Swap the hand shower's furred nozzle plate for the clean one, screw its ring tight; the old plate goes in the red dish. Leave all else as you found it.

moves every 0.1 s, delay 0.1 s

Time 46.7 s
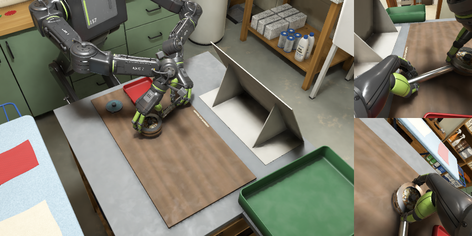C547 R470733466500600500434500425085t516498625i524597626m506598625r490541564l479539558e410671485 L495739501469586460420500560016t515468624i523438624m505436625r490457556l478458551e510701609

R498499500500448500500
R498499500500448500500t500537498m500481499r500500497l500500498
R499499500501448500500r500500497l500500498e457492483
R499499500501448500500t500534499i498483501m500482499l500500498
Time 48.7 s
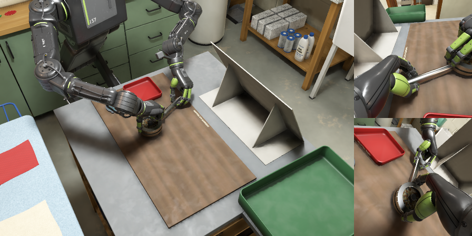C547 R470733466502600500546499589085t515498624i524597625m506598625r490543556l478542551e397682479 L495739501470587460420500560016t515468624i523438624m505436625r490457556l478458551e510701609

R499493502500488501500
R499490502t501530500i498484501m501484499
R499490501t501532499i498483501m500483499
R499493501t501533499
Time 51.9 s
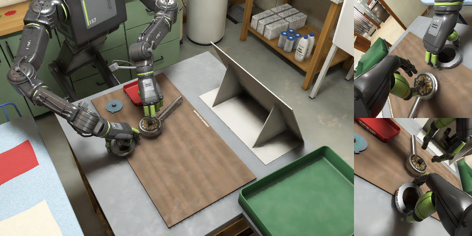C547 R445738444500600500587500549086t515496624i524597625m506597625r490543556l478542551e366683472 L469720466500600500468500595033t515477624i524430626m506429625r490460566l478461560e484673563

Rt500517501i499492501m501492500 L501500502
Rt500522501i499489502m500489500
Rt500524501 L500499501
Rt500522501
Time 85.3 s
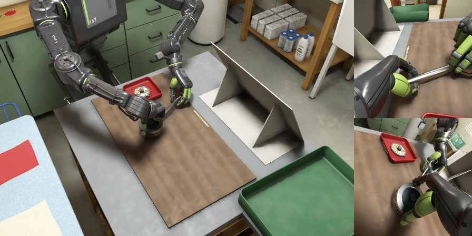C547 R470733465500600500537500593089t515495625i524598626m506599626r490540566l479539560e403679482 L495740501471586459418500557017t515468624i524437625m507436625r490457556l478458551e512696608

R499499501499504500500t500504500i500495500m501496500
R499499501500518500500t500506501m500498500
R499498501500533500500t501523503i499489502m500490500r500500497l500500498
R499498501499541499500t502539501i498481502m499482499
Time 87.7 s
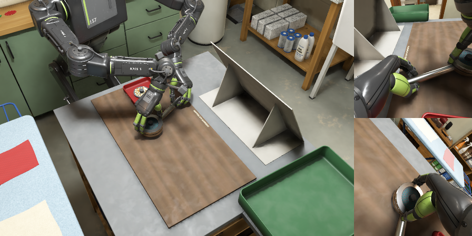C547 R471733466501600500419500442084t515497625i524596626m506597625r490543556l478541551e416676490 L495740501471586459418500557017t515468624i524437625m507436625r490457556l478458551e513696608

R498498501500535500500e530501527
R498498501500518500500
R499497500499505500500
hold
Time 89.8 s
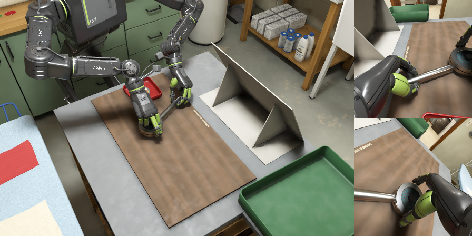C547 R470733466499600500569500427096t515488623i524605624m507607626r490540565l478539559e379667472 L495740501471586459418500557017t515468624i524437625m507436625r490457556l478458551e512696608

R500499500501459500500e482491498
R500499500501463499500
R500499500501467499500
R500499500501469500500
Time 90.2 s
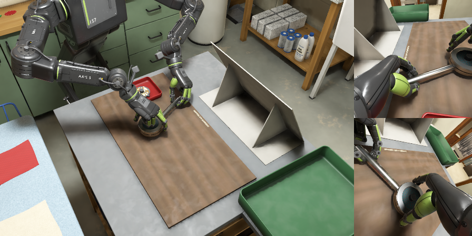C547 R470733466500600500597500477096t515488623i524605624m507607626r490540566l479539560e373665472 L495740501471586459418500557017t515468624i524437625m507436625r490457556l478458551e513696608

R500499499500469500500
R500499500500468500500e504523501
R501499501500467500500e509531503
R500499501500464500500e519533505
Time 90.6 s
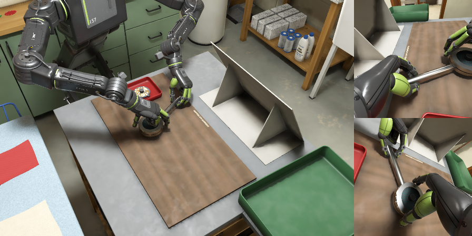C547 R470733465500600499597500524096t515488623i524605624m507607626r490540566l479539560e375674472 L495740501471586459418500557017t515468624i524437625m507436625r490457556l478458551e512695608

R499499501500458500500
R499500501501453500500
R501499501500455500500
R501499502500458500500
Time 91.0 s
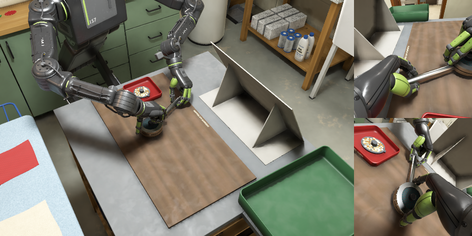C547 R470733465501600500556500583096t515488623i524605624m507607626r490540566l479539560e392681477 L495740501471586459418500557017t515468624i524437625m507436625r490457556l478458551e513695608

R500498502500468500500
R499498502499484501500
hold
hold
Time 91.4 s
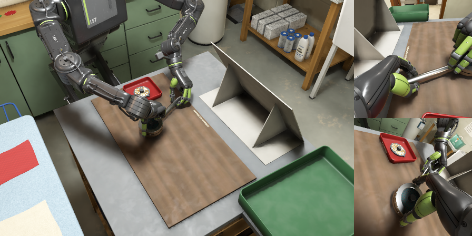C547 R470733466500600500536500593096t515488623i524605624m507607626r490540566l479539560e403680482 L495740501471586459418500557017t515468624i524437625m507436625r490457556l478458551e513695608

hold
R499499500t500510501i500490501m500489500
Rt500511501i500489501m500488500
R499499501500501500500t500507501i500494501m500489500
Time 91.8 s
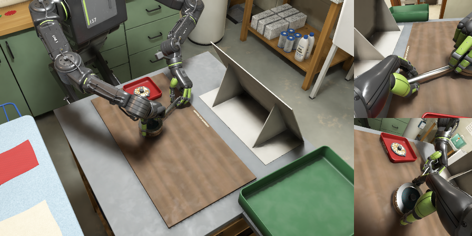C547 R470733465500600500536500593088t515495624i524598625m507599626r490540566l479539560e404680482 L495740501471586459418500557017t515468624i524437625m507436625r490457556l478458551e513695608

R499499501500504500500t500501500m500501500
R499499500499518500500t500517502i499493501m499494500r500500499l500500499
R499499501499533500500t502534501i499484502m499486500r500500497l501500497
R498498501500541499500t503546497i498477501m499478498
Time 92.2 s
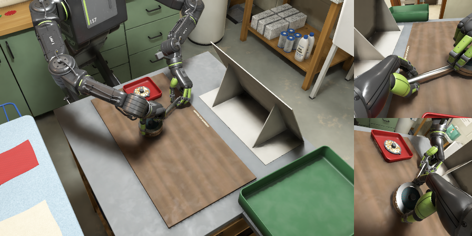C547 R470733465499600499559501580085t514497624i524598626m506598625r490540565l479539559e393681477 L495740501471586459418500557017t515468624i524437625m507436625r490457556l478458551e513695608

R499498501500545499500i498477501r500500497e451499487
R500499501500546499500i498476501m500477498r500500497l501500497
R500499501500542499500
R500498501499538499500t503544496m500478498r500500497e478488496
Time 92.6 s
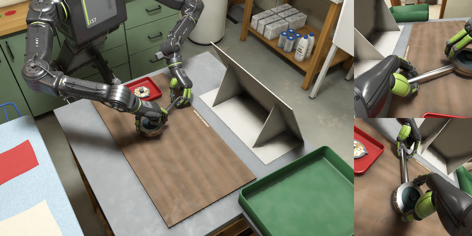C547 R470733465499600500598501520084t515498625i525597626m506597625r490540561l479539555e375680473 L495740501471586459418500557017t515468624i524437625m507436625r490457556l478458551e513695608

R500498501499536499500r500500497l500500498
R500498501500535499500
R500498501500536499500
R500498501500537499500t503544496r500501498l500501498
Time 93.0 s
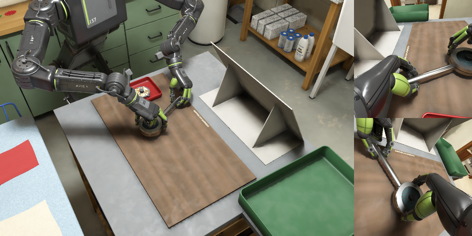C547 R470733465500600500596500473084t515498625i525597626m506597625r491540559l479539553e371675472 L495740501471586459418500557017t515468624i524437625m507436625r490457556l478458551e513695608

R501498501500540499500
R501498500499544499500
R501498500499547500500r499501499l500501499
R501498500500551500500
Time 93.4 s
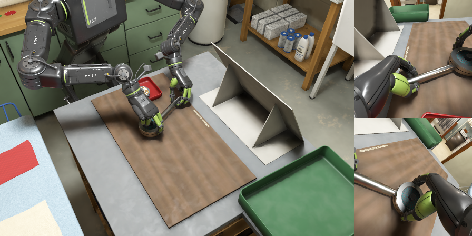C547 R470734465500600500553500415084t515498625i525597626m506597625r490541557l479541551e379677473 L495740501471586459418500557017t515468624i524437625m507436625r490457556l478458551e512695608

R501498500499553500500e543504511
R500498500499553500500i497476501r500502499l500501500
R499497500499554500500
R498498501500554501500e545505522
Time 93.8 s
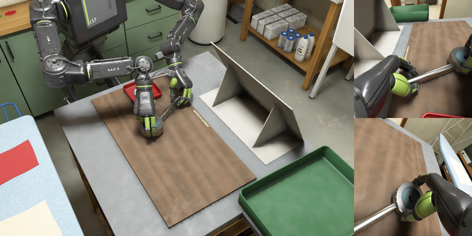C547 R471734465501600500485500401084t515498625i524597626m506597626r490543556l478542551e398681479 L495740501471586459418500557017t515468624i524437625m507436625r490457556l478458551e513696608

R498499501500553501500e547494524
R498499501500553501500e546485526
R498498500499549501500e540485527
R499497500499544501500
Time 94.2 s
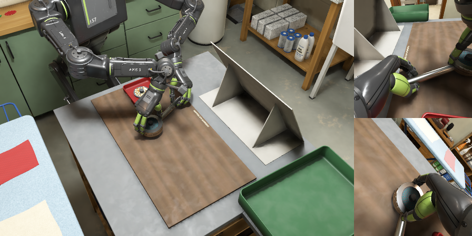C547 R470734466501600500420501441084t515498625i524597626m506597626r490543556l478542551e416676490 L495740501471586459418500557017t515468624i524437625m507436625r490457556l478458551e512695608

R499497500499536501500
R498498501500520500500
R498498501500506500500
hold
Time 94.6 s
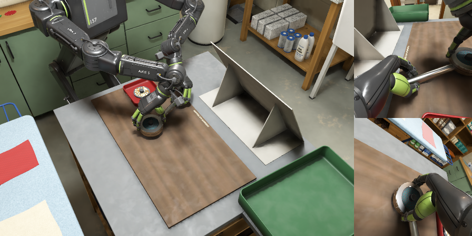C547 R471734465501600500404501471084t514498625i524597626m506597626r490543556l478542551e423677497 L495740501471586459418499557017t515468624i524437625m507436625r490457556l478458551e513695608

hold
Rt502529500i499485501m501486499
Rt500507501i500496501m500497500
R498499500500499500500t500498500i500502500m500502500
R498499500500495500500t500497500i500504500m500504500
R498498501500481500500t500495499m500507500r500499501l500500501e488494486
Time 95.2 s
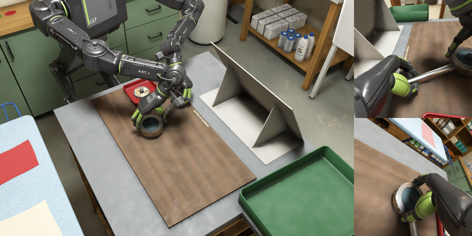C547 R471734465501600500405501469089t514495624i524598626m506598626r490543556l478542551e423677496 L495740501471586459418499557017t515468624i524437625m507436625r490457556l478458551e513695608

R499498501500467500500t500493499i500506499m500508500r500498504l501498503
R498499501500459500500i500505499m500505500r500499503l500499503
R498500501500453500500t501497499r500499506l501498505e469490475
R499499500500449500500r500499505l500499503
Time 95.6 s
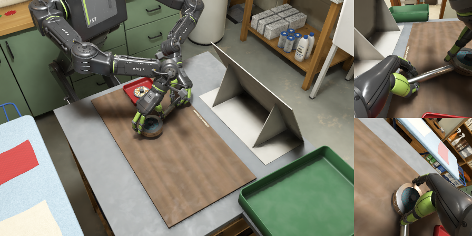C547 R470734465500600500433500426096t514488623i524605624m506606626r490541559l478540554e410673485 L495740501471586459418500557017t515468624i524437625m507436625r490457556l478458551e512695608

R499499501500448500500r500500504
R500499501500448500500r500500502l500500502e460489479
R500499501501447501500r500500502
R499499502501447501500
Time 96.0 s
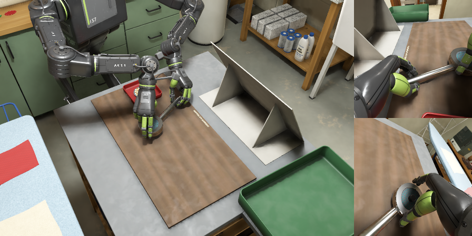C547 R470734465500600499506499400096t515488623i524605625m506606626r490541564l478539557e393668476 L495740501471586459418500557017t515468624i524437625m507436625r490457556l478458551e513696608

R499498501501448500500l500500502e456497488
R499499500501450499500r500500501
R500499500500455499500e472494495 Le499501499
R499500501500459500500l501500500
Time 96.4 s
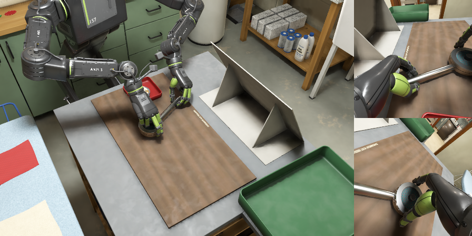C547 R470734465500600500575500434096t515488623i524605625m506606626r490541566l478539559e377667472 L495740501471586459418500557017t515468624i524437625m507436625r490457556l478458551e512695608

R500499501501463500500e489495499 Le500500499
R500499500501467500500
R500498499501469500500
R501498500501469500500
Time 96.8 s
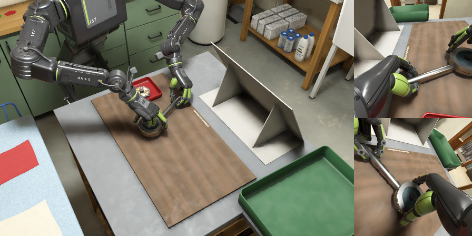C547 R470734466499600499598500482096t515488623i524605625m506606626r490541566l479539559e373666471 L495740501471586459418500557017t515468624i524437625m507436625r490457556l478458551e513695608

R501499501500468500500e505524501
R500499501500467499500e510531502
R499499501500464500500e518533505
R500499501500458500500
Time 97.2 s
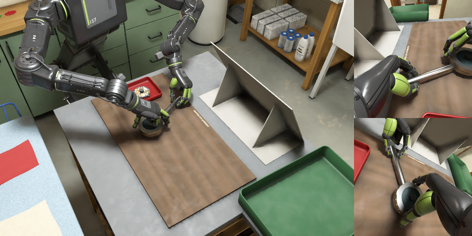C547 R470733465500600499595500531096t515488623i524605625m506606626r490541566l479539559e377678473 L495740501471586459418500557017t515468624i524437625m507436625r490457556l478458551e513695608

R499501501501453500500
R500499501500455500500
R500499502499459500500
R500498501499468500500
